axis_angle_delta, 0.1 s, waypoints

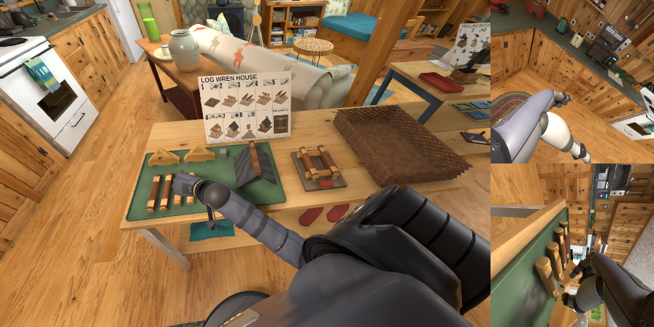R 574 -127 68, 73 -33 -60, 48 87 10, 19, tips 15 23 124, 15 71 126, 6 44 74, -10 40 66, -21 39 60. L 484 386 506, 89 -7 -45, 6 -96 28, 96, tips 15 12 123, 21 -106 124, 4 -106 125, -13 -107 122, -28 -104 102. Base. Head -36 48. Camera 132 -73 622, 53 -38 -76, -58 -81 -1

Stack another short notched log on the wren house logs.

right position: 0.0 0.0 -0.4; rotation: 0.93 -0.28 0.24 0.4; gripper: 1.9; thumb: 0.0 -0.1 0.0; index: 0.0 0.0 0.0; middle: 0.0 0.0 0.0; little: 0.1 0.0 0.0
left position: 0.0 0.0 0.0; rotation: -0.53 0.23 -0.82 0.3
base: 0.1 0.0 0.0
head: 0.2 0.0
